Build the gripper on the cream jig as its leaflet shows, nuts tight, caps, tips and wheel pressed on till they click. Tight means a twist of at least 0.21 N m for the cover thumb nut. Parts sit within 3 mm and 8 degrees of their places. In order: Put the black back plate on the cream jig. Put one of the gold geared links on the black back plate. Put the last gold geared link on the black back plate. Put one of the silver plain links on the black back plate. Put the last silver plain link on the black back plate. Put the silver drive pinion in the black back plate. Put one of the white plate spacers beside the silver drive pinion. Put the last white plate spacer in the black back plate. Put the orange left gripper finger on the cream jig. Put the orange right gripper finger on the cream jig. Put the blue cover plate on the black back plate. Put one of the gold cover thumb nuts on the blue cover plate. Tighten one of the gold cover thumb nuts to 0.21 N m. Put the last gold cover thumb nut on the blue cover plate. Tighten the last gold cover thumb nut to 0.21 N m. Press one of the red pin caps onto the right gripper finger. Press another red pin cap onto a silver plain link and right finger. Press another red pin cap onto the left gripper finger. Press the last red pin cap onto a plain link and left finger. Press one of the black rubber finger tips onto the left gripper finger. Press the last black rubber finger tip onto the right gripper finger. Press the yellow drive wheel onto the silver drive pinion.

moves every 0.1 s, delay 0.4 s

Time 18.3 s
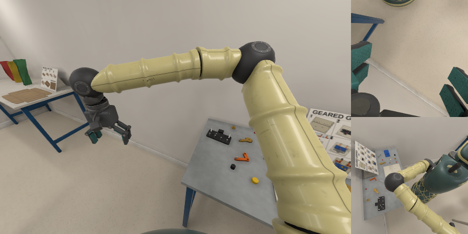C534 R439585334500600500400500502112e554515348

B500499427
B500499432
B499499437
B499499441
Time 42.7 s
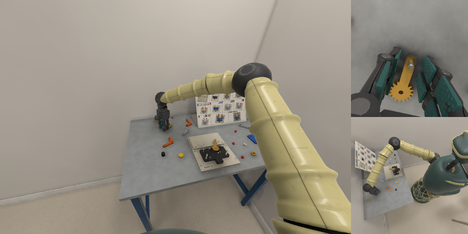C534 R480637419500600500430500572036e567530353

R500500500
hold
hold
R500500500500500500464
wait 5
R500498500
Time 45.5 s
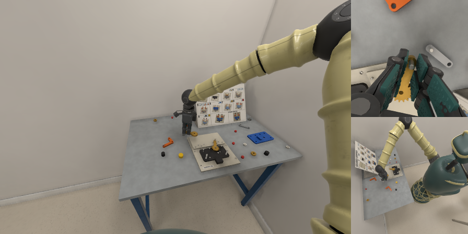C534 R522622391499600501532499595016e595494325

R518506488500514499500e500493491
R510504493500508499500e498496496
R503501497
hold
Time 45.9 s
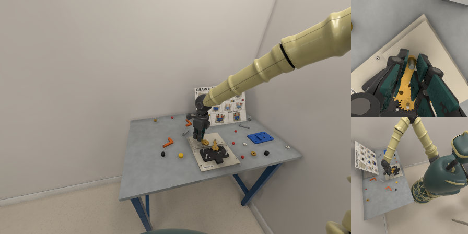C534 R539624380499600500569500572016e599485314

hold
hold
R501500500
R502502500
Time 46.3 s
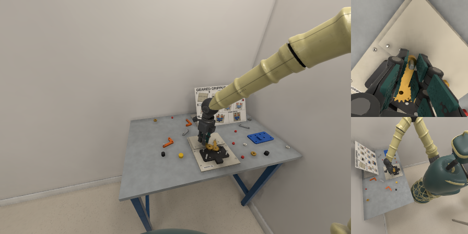C534 R544626376499600501578500562016e599483312

R501504500
R500506500
R499508500
R500509500
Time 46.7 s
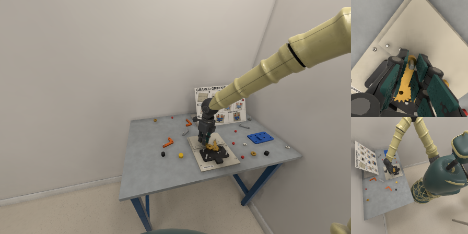C534 R544627376500600500578500562016e599483312

R500509499
R500508499
hold
hold
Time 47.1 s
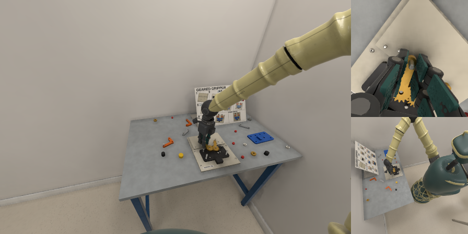C534 R544630376500600500578500562016e599485313

R500501500500500500510
R500501500500500500507
hold
hold
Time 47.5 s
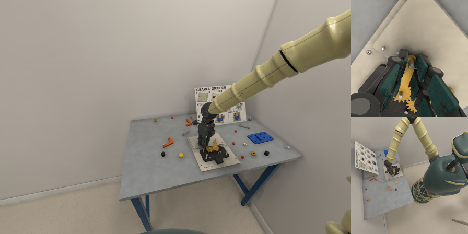C534 R545633376500600500578500562016e598486315

R499497500
R499484500
R500471500e507489483
R507469503500499500500e512491482
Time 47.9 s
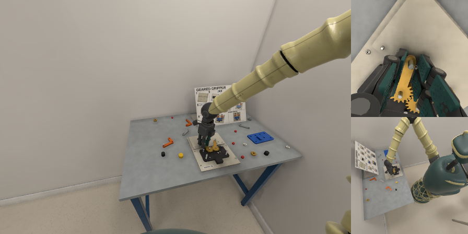C534 R545633376500600500578500562022e598486315

R516476509499498500500
R529486517499496500500
R540492523500495500500
R546496525500494500500e530515497
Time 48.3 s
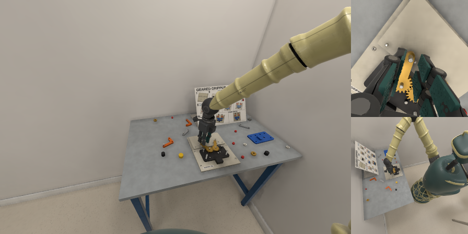C534 R545624376500600501578500562023e600483311

R547500527500494499500e528517500
R547503528500494499500e527520501
R547504527500493499500e526521501
R548505526500493499500e524521502
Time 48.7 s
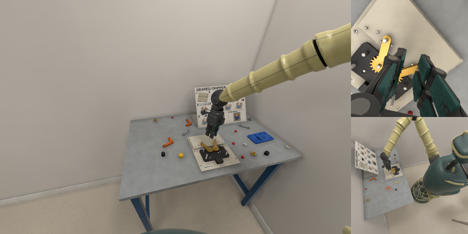C534 R559618384499600500574501567023e612486307

R548505527501494500500e522521503
R547506527501494500500
R547507527501494499500
R547508527500494499500
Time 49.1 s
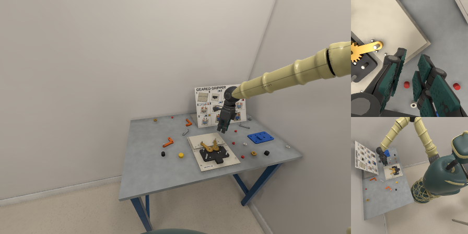C534 R579619397500600499567501574023e624494307

R546508527500494499500
R546509526501493499500e511523509
R545509526501494499500e509522509
R541508523501495500500e507522510
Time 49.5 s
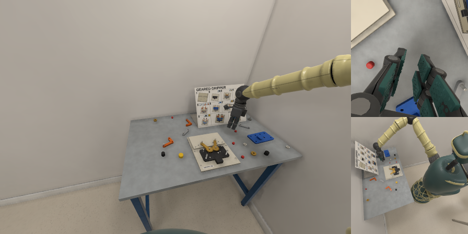C534 R600622409499600500560501580023e634505309

R536508520501495500500e506520509
R526506515501496499500e503515507
R515503510501498499500
R506501505
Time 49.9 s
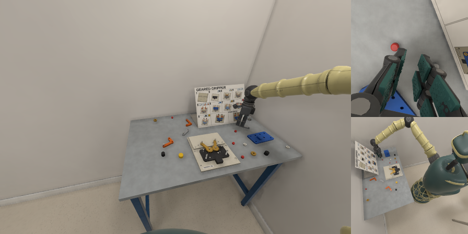C534 R620626420499600499552501585023e639516313

hold
hold
hold
hold
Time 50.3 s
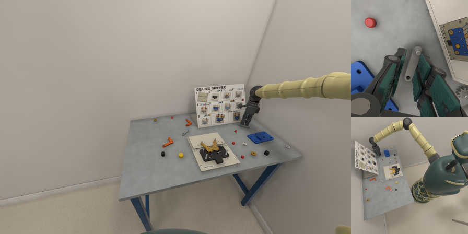C534 R631629426499600500548501588023e641523316

hold
R498498500
hold
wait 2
R494500503500499500513
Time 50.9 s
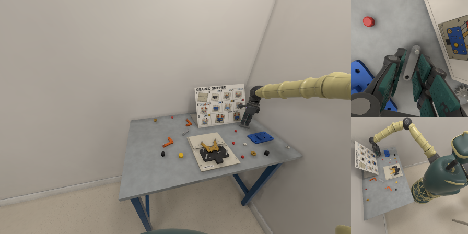C534 R631628426500600500548500588023e641523316

R490502506
R492508505
R497514501
R500516499
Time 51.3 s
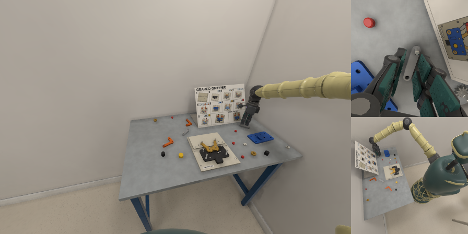C534 R630628426500600500548500588023e641523316

R500513499
R499509500
R499506500
hold
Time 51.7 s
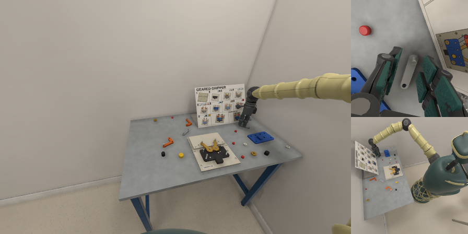C534 R628632428500600500547500588036e640525319

hold
hold
hold
R499499499500500500464
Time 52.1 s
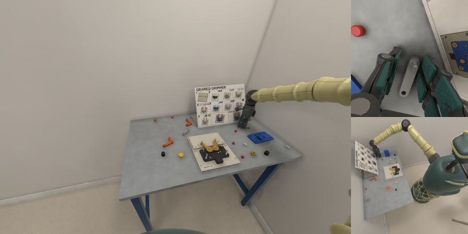C534 R628636428500600500547500588036e640527320

hold
hold
hold
hold
hold
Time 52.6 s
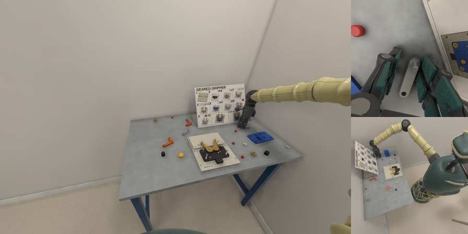C534 R628636428500600500547500588035e640527320

R500498500
R500496500
R496490498500502500500
R491483493500506499500
R482479486500512499500
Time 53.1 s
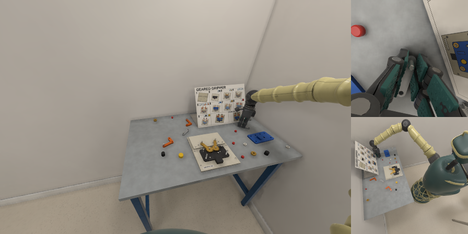C534 R628636428500600500547500588015e640527320

R471478478500518500500e492469487
R464483472499523500500e487465487
R461489469499525500500e484466488
R459494468499526500500e482468490
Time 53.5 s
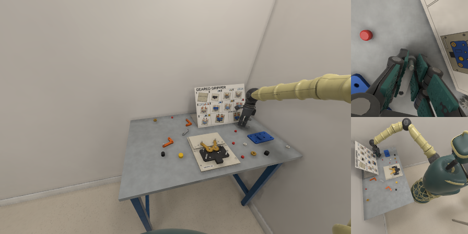C534 R625632426500600500553499585015e640524318

R460496468499527501500e479468491
R459497468499527501500
R459498467499527500500
R459499467499527500500
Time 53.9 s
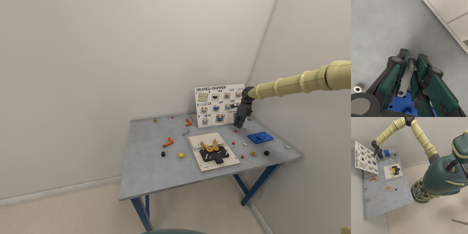C534 R610626414501600501579499562015e635510312

R459500468499527500500e464470495
R461501470499525500500e462473497
R466502473500522500500e475482496
R473501478500518501500e489490496
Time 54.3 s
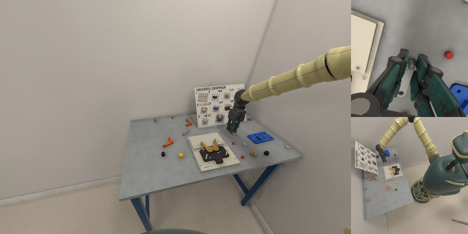C534 R593625399501600500597499525015e624496309

R482501485499513501500e491494498
R489501492499507501500
R495501497
R499500499500500500500
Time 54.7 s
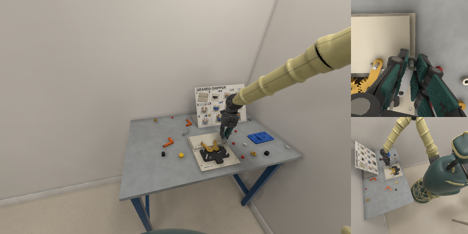C534 R578626386501600501599499489015e610484307

hold
hold
hold
R499501500500501500500
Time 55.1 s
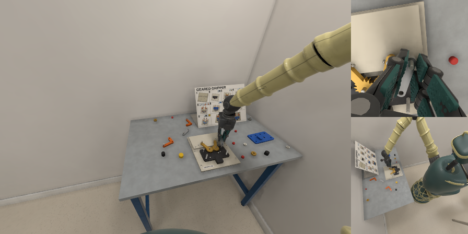C534 R574626383500600500598500480015e607482306

R500503500
R500505500
R500506500
R500507500
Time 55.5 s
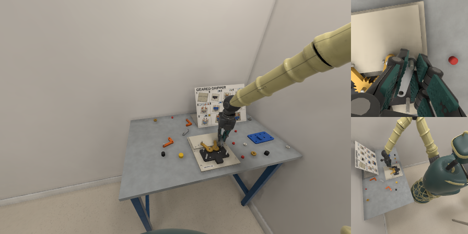C534 R574626383500600500598500480015e607482306

R499509500
R499509500
R499508499
R499505499
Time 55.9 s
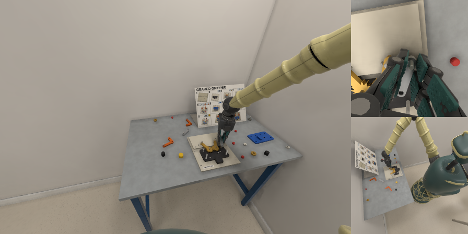C534 R574629383500600500598500479015e607483308

hold
hold
R500501500500500500510
R500501500500500500508
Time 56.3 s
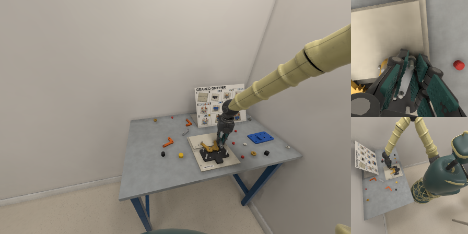C534 R574632383500600500598500479015e606485310

R499501500
hold
R499497500
R500489500
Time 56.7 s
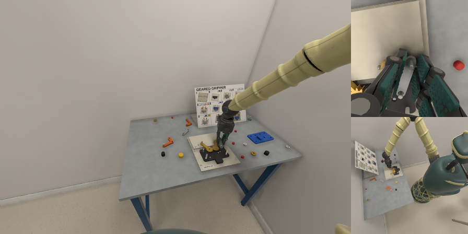C534 R574632383500600500598500480024e606485310

R500482499
R500480499
R496481501500496500500
R490481505500488500500e504497494
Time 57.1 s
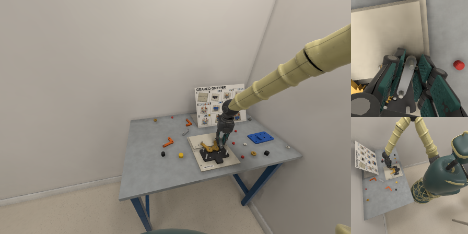C534 R574631383500600500598500479024e606485310

R484483508500477500500e506502499
R477487510500468500500
R473493512500462500500
R471498513500459500500
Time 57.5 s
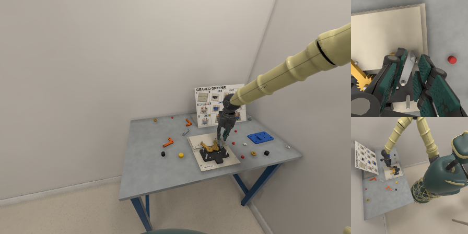C534 R573623384500600500599500484023e608482305

R470500514500458500500e507520519
R470502513500458500500e503520520
R470504513500459500500e502522521
R470506513500459501500e502523522
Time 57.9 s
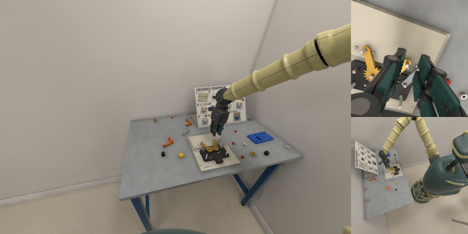C534 R562618388500600500594500534023e612485307

R470506513500458501500e500523522
R470506512500458501500e498523522
R470507512501459500500e495523522
R470508513501459500500e493523522
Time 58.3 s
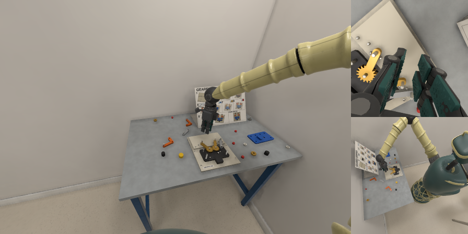C534 R549619394501600500555500583023e613494316

R471509513500458501500e492524522
R470509513500458501500
R472509512501461500500
R475509511501465500500
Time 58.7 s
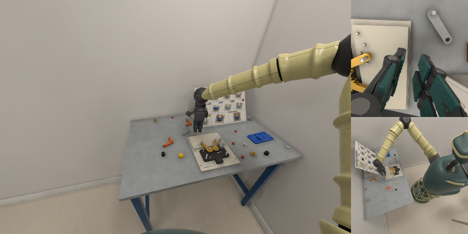C534 R536623399501600500495500600023e612504326

R480507508500472500500
R487505506500481500500
R492502503500489501500
R497501501500495501500
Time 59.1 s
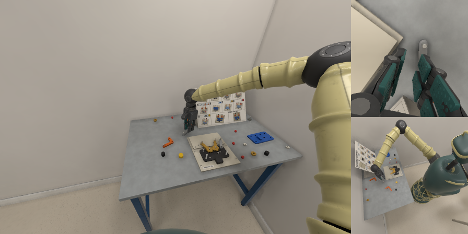C534 R523627405501600500438500579023e607515335

hold
hold
R499499500
R498500498501500500513
